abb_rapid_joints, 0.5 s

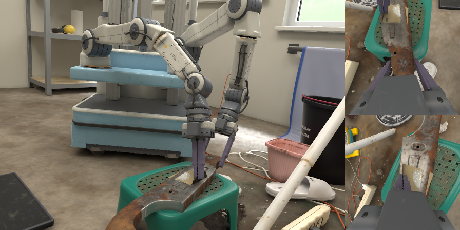R joints -43 75 50 -25 36 92, 811 233 187, 43 7 -90, -45 -85 -28, 2. L joints 36 55 129 -66 -36 -4, 645 289 162, 48 -32 -82, -55 -84 1, 63. Torso joints 92. Camera 1496 141 512, -97 1 -24, -1 100 9
T_ROB_R: MoveAbsJ [-43.2,74.8,50.1,-24.6,35.7,91.6], vmax, fine, tool0;
T_ROB_R: g_MoveTo 1.6;
T_ROB_L: MoveAbsJ [36.2,54.5,128.6,-66.1,-36.4,-4.0], vmax, fine, tool0;
T_ROB_L: g_MoveTo 63.3;
Set_torso [92.0];

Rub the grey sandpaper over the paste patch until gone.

T_ROB_R: MoveAbsJ [-41.1,74.7,50.5,-23.3,34.9,88.7], vmax, fine, tool0;
T_ROB_R: g_MoveTo 3.7;
T_ROB_L: MoveAbsJ [36.1,54.7,128.6,-65.4,-36.5,-5.0], vmax, fine, tool0;
T_ROB_L: g_MoveTo 60.1;
